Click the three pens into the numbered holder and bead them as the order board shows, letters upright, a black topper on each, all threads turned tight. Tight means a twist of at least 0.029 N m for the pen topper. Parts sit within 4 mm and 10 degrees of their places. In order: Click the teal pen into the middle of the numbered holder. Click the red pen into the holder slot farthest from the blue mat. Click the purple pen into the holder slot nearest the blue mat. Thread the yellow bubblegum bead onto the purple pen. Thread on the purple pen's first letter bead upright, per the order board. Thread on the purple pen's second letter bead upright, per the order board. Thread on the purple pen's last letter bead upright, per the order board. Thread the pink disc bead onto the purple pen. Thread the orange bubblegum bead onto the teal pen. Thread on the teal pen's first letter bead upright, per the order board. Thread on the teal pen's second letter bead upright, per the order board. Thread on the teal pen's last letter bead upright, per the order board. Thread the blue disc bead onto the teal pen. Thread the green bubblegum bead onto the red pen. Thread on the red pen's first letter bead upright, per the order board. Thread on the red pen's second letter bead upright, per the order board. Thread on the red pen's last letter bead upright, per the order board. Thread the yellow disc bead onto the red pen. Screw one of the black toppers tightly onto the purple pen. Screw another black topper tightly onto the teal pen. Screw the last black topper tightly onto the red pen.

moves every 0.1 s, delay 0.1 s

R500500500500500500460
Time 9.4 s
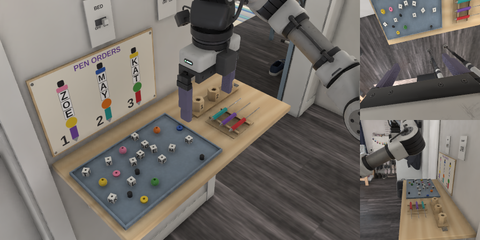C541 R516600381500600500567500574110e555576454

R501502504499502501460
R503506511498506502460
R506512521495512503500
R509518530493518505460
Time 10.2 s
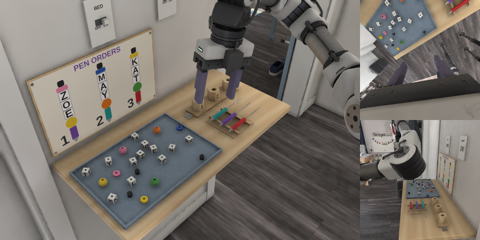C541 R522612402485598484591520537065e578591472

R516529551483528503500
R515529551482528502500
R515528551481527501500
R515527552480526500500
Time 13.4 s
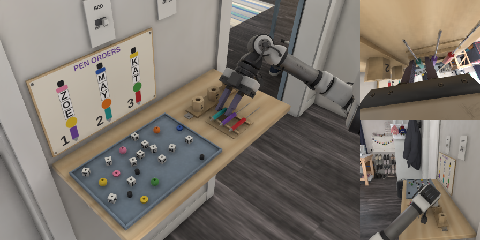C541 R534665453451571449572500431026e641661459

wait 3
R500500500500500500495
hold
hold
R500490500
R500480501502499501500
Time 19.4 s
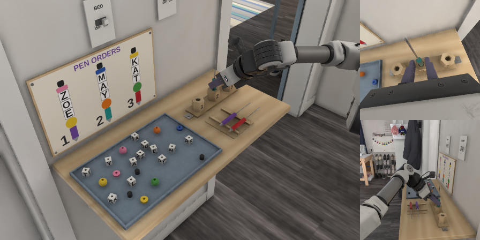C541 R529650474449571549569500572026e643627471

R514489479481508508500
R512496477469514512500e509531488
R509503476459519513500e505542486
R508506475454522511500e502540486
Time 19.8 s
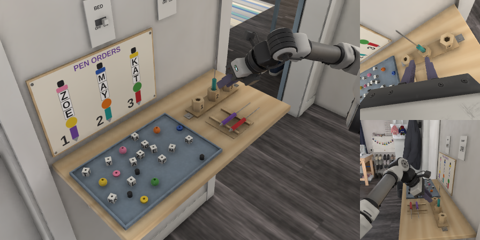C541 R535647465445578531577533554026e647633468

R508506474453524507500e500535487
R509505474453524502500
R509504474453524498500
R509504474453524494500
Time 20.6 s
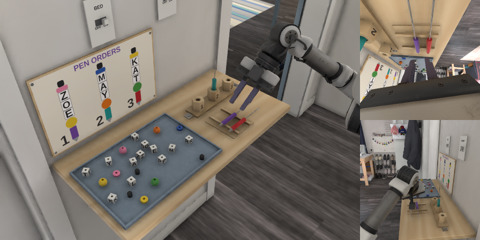C541 R543650443447575460576520438026e648656458

R503501492485506493500
R501501496493503497500
hold
hold
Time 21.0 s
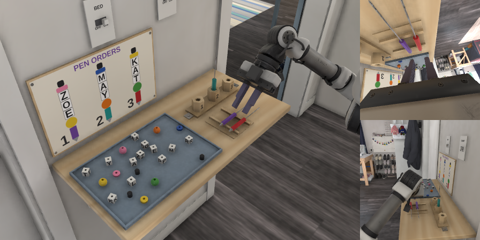C541 R544651440450571450571500429026e649657457

hold
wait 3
R503508501
R506517502500499500500
R506522503500498500500
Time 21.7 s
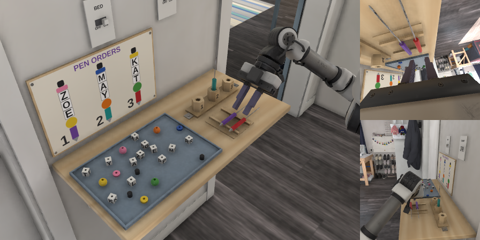C541 R545653440450571450571500430026e649658456

R504523503
R502521501
R501517500
R501510500
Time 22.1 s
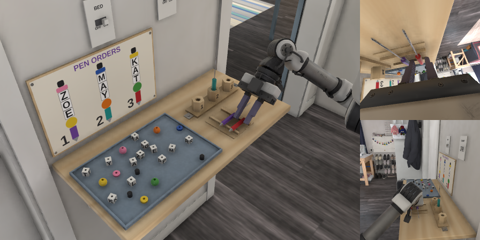C541 R546663441451571449572500431026e651664450

hold
R500500500
R500500500500500500483
hold
hold
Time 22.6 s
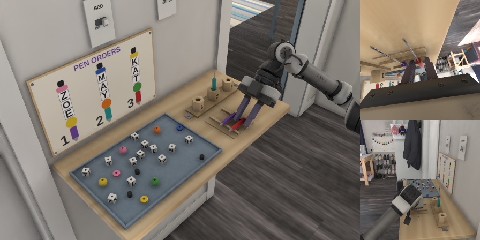C541 R547664441451571449572500431026e652665449

hold
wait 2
R499500500500500500495
hold
hold
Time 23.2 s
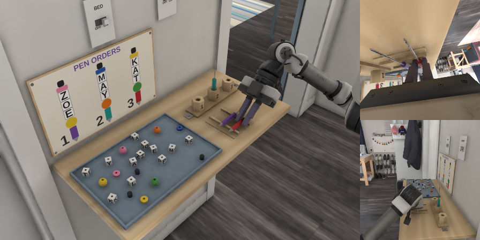C541 R546664441451571449572500431013e652665449

hold
R501490501
R500479502502499501500
R499472508510495504500
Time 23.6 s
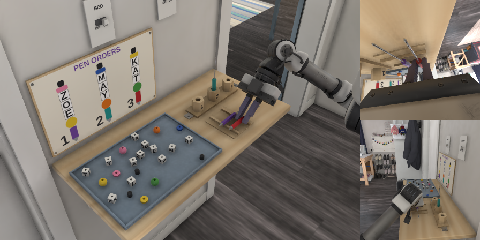C541 R547661442451571449572500431013e652664450

R497470517520491509500
R496476528532485513500
R495484537541480515500
R494487541546477513500
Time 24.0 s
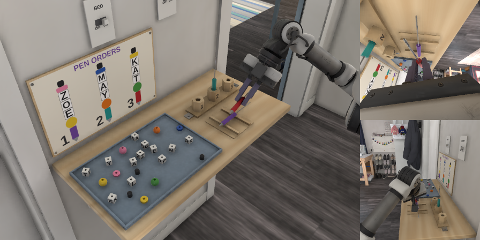C541 R545650451447579468580535452013e650655457

R494487542548476509500
R495486542549476503500
R495486542549476499500
R495486542549476494500
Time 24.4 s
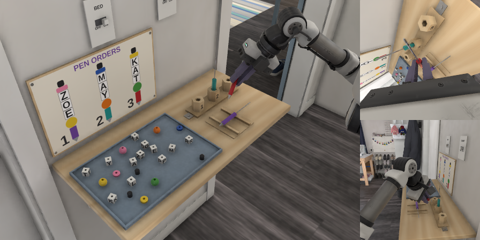C541 R543644469444582507582555518013e651647461

R496485540547477490500
R497487533539482488500
R499491526530487489500
R499499517520491492500
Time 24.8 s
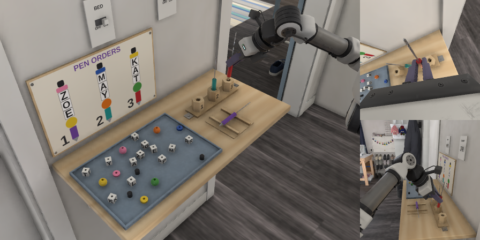C541 R541638485448575541573514567013e653635465

R500506509511495496500
R500506504504498498500
R500503501
hold
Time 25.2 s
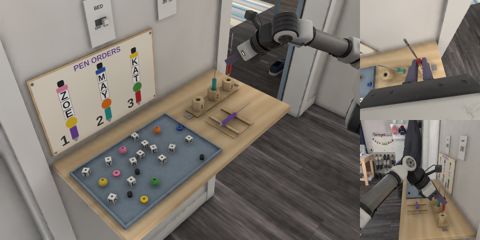C541 R541639489449571548569499573013e654632465

hold
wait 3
R500506500
R500512500e500511497
R500514500
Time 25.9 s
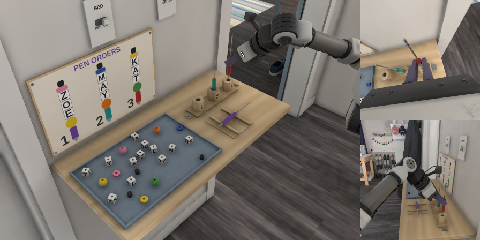C541 R541641489449571548569500573013e654632464

R501514500
R501517500501500500500
R500519500
R500518500
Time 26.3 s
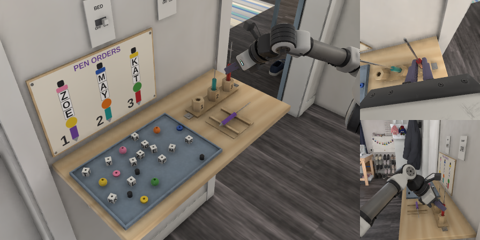C541 R541650489449571549569499573013e655639462

R500514500
R500511500
R500513500
R499514501
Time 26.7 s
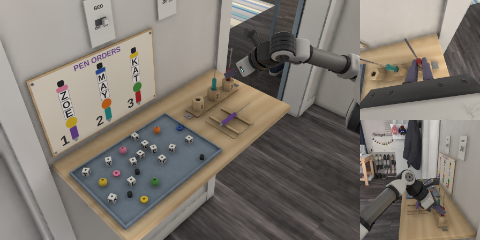C541 R541652489448569550569499573013e656641460

hold
hold
R499506501
R499500501e495497505
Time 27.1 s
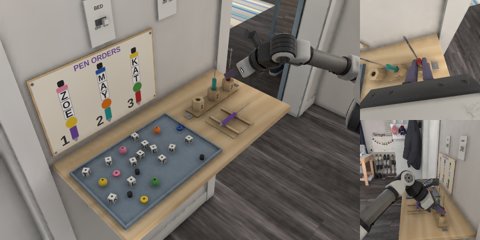C541 R541652489448569550569499573013e657641460

R500499501
hold
hold
R500499501499500500513
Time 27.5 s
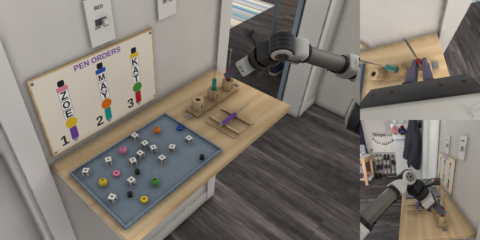C541 R541652489449571549569499573013e656641461

hold
hold
R500499500500501499500
hold
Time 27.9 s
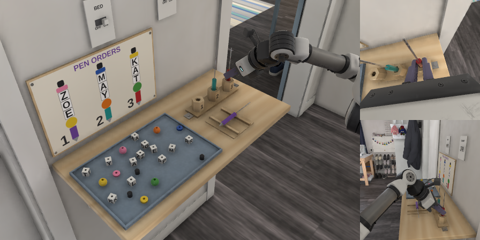C541 R541652489449571549569500572021e656641460

hold
hold
hold
R505493496
R509487490498500501500
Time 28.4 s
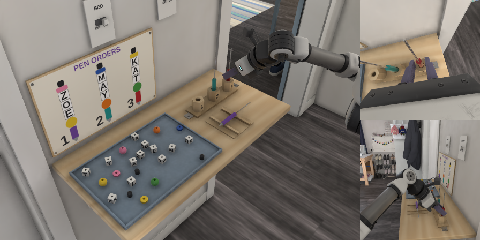C541 R541652489450571549569499572026e655640461

R509486482491504505500
R506489477481509508500
R501497474469514511500
R495503471460519513500
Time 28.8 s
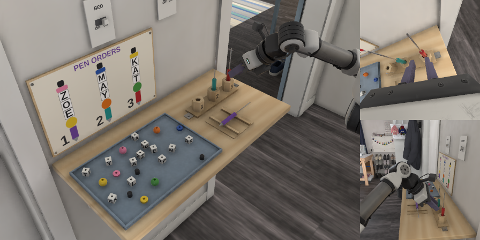C541 R545646480447575539575519563026e657640460

R492506469455522511500e482526500
R492506467453523507500e481523501
R493506467453524503500e482519501
R493505468453524498500
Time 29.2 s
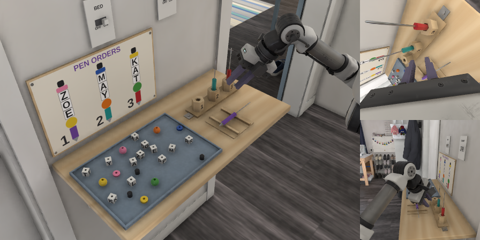C541 R542649466443582503582557508026e651650460

R493504468453524494500
R494503469454523490500
R495502472460519488500
R496502477467515487500
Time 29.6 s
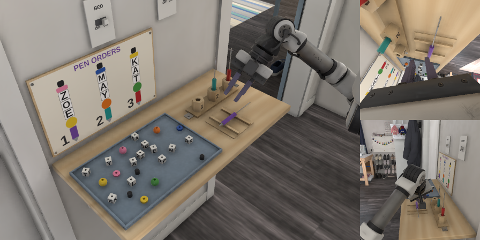C541 R539650453446577466578531445026e644656460

R498501484476511490500
R499501490485507493500
R499501495
R499500499498500499500
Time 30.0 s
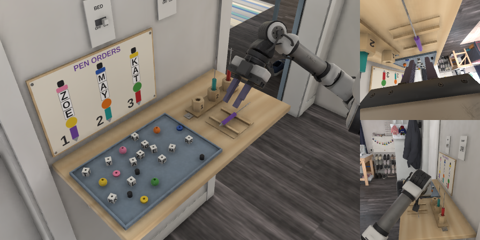C541 R538651446450571450571500429026e642657461

R500500500
hold
hold
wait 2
R503508501
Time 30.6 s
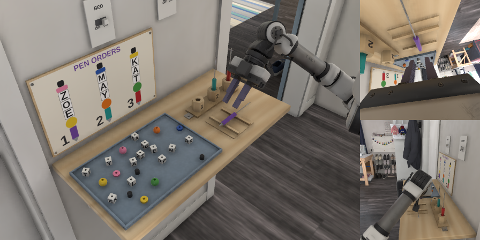C541 R538651446451571450571500430026e641657461

R505517502500499500500
R506522503
R505524502500499500500
R503522501
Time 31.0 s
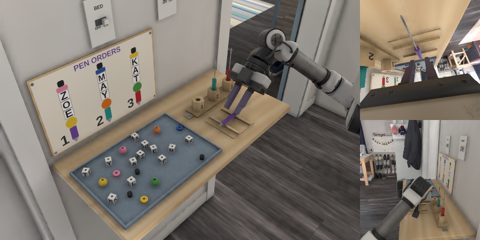C541 R540658447451571449572500431026e643661457

R501517500
R500510500
hold
hold
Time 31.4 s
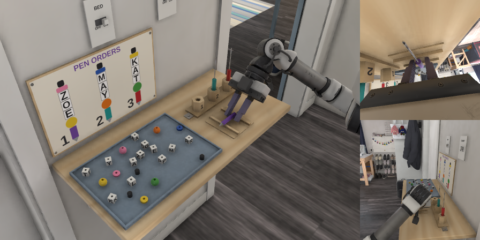C541 R540665447451571449572500431026e645666453

R500499501500500500483
hold
R500500500
hold
hold
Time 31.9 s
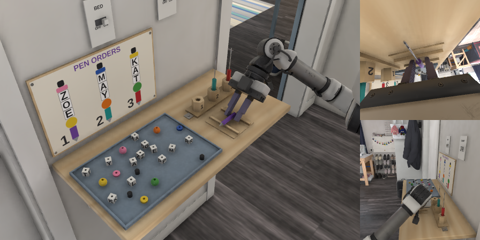C541 R540664447451571449572500431026e645665453

hold
hold
R500500500500500500495
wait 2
R500490500501500500500
R499479501503499501500
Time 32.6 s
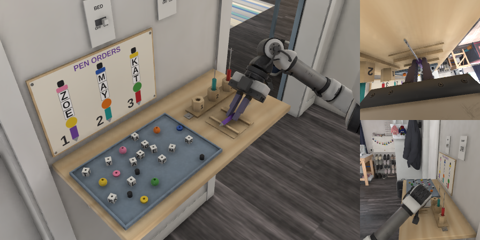C541 R540664447451571449572500431013e645666453

R495472502510495505500
R490470505519491510500
R483476508532485513500
R479484511542480515500
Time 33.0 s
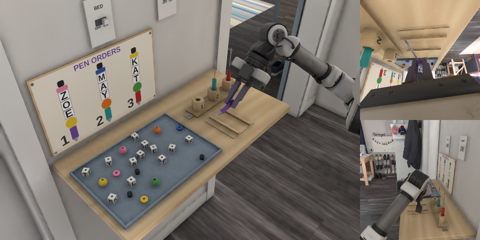C541 R537652449449576460578522441013e643658460

R477487512546477513500
R478487513547477508500
R478486513548476503500
R479485513548476499500
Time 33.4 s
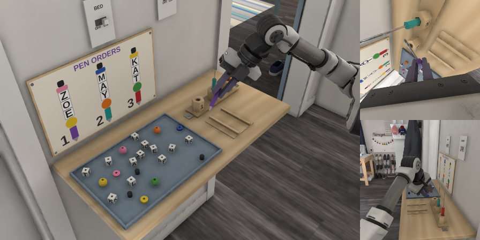C541 R527646454444583498583556500013e637647468

R480485513547476494500
R480485512546478491500e476449517
R483487510539482489500e476453513
R487490508531486489500e479459508
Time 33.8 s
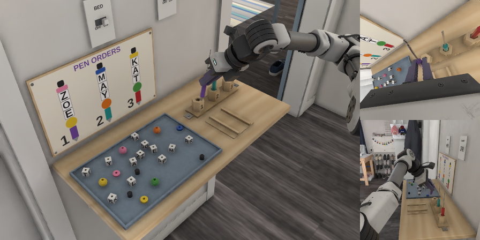C541 R518639460446576535576525560013e628625477

R492498505520491492500e484475503
R496506502510495495500
R499506501504498498500
R500502501
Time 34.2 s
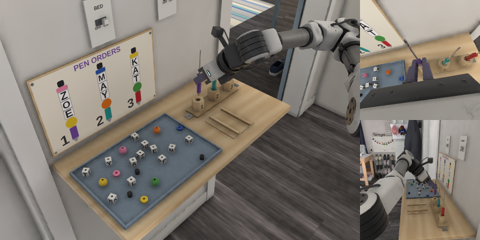C541 R515639461449571548569500573013e621614479

hold
hold
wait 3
R500506500
R499512500
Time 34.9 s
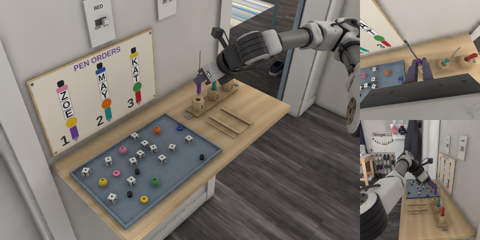C541 R515639462449571549569500573013e621614479

R499514500501500500500
R500515499
R500517500
R500519500
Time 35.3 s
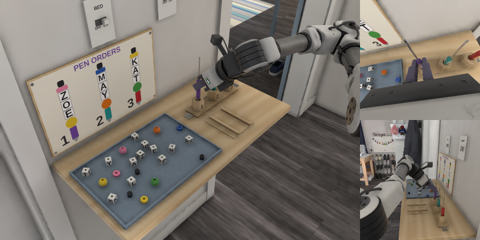C541 R515645461449570549569499573013e621616479

R500517500
R500514500
R500512500
R500513500499500499500e500509499
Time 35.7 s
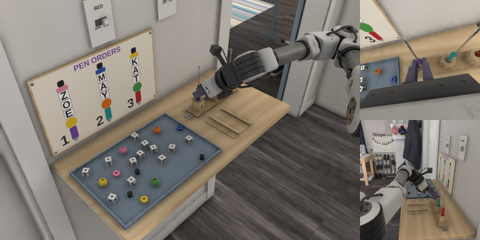C541 R515652462449570550569499572013e622619479

R500513500
hold
R500513500
hold
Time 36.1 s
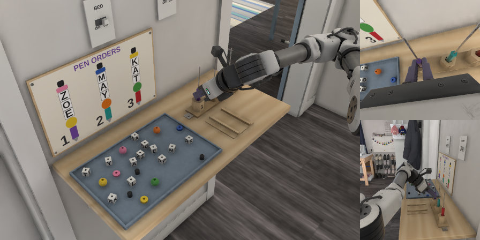C541 R515652462448568551569499572013e622621478

R500512500
R500506500
R500500500
R500499500
hold
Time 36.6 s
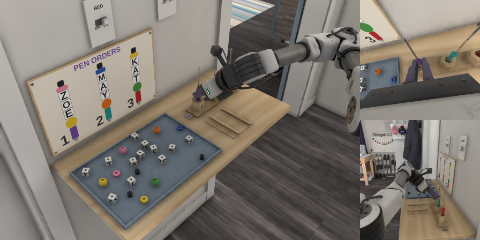C541 R515652462449570550569499572013e622620478

hold
R501499500500500499513
hold
hold
hold
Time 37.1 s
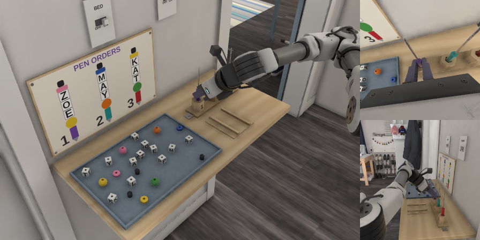C541 R515652462449570550569499572016e622620479

hold
hold
hold
hold
R504494495
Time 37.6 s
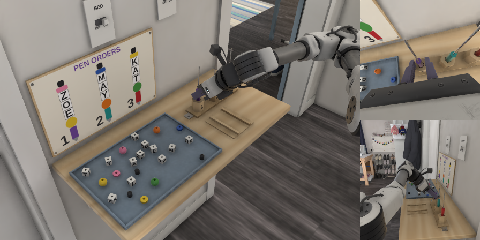C541 R515652462449571549569499572026e622619479

R509486490
R509481482499499499500
R504480475498498498500
R490484465496496495500e461487505
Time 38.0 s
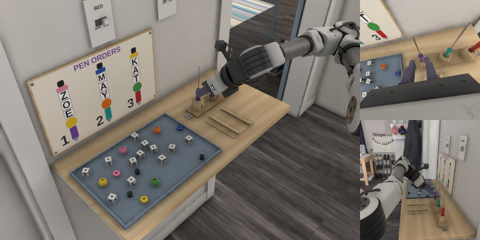C541 R518645456450572548568499573026e621616479

R475489458495495493540
R468492452494494492540
R468493447494493492540e434468492
R472493444494494493540e437468486
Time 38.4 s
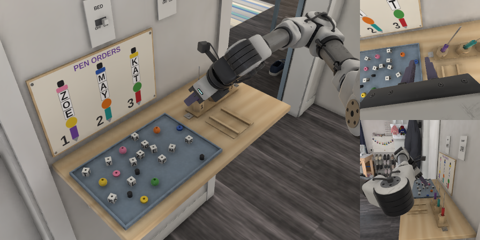C541 R508641436454580538562498579026e599609480

R475493443495495495540
R478494441496496496540e443472476
R482496440497496497540e448468471
R485496439498497498540e447480467
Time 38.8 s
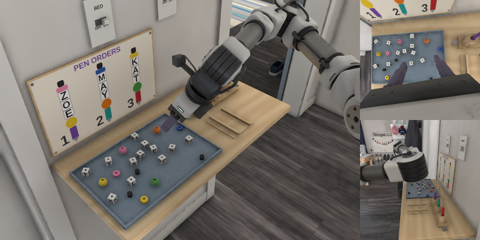C541 R497638411458586530556499583077e572596471

R486496440498498498500
R487497445498498498500
R488497452
R492498465499499499500
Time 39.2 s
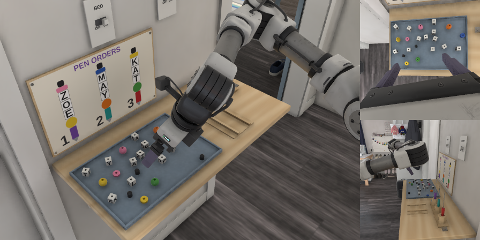C541 R491636386460588526553499584110e550589456

R495498478
R497499490499499500500
hold
hold
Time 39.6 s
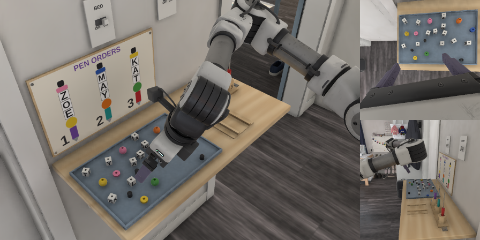C541 R489635377460588525553499585110e542587447

hold
hold
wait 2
R493504502498501498460
R484509504496503495460
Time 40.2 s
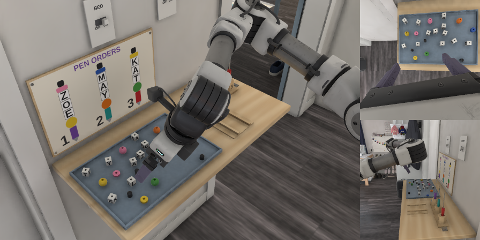C541 R489636377460588525553500585110e543587447

R473515506493504492460
R464520508490505489500
R456524511488507487460e485530492
R452527511488508485460
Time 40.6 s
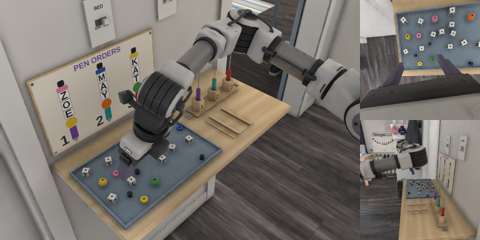C541 R476643381475596516559502581080e540594447

R455525511489508486460
R462520509491507488460
R473514507494505491460
R482509504496503495472
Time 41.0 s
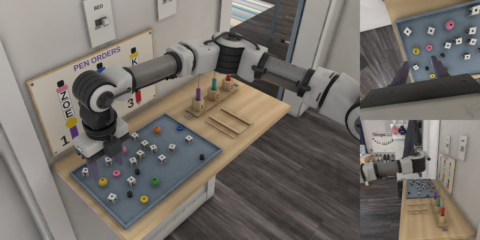C541 R458653385497600503568500573050e531605439

R491504502
R497501500500500500500
R500500500
hold
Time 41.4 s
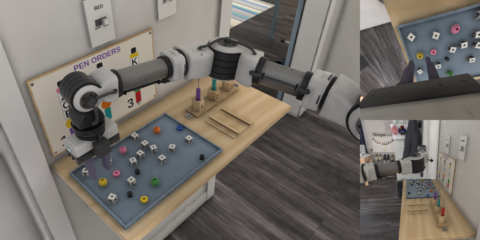C541 R454655386500600500569500572029e529607435

hold
hold
hold
R500506500
R500513501
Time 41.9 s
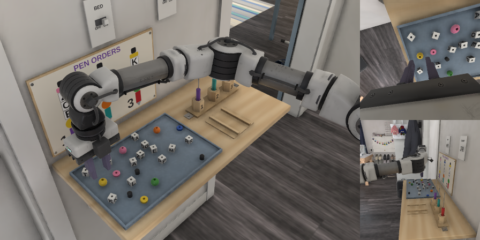C541 R454655386500600501569500572029e529607435

R500520501
R500522500
R500519500
R500513500
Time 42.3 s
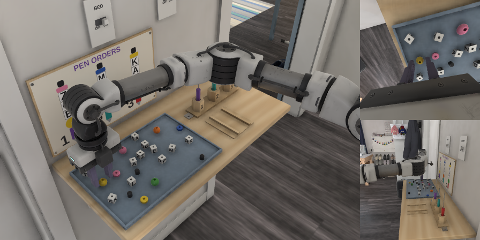C541 R454663386500600501569500573029e529610435

R500506500
hold
hold
R500500500500500500471
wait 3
